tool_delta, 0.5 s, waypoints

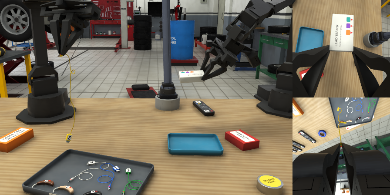R -192 80 639, -17 89 -43, 90 -4 -44, 3. L 179 184 849, -53 82 19, 1 -22 98, 43. Camera 374, 0 29 96, 100 0 0

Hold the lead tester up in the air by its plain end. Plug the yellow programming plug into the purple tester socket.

R573529454486517475497 L549459484503500472490
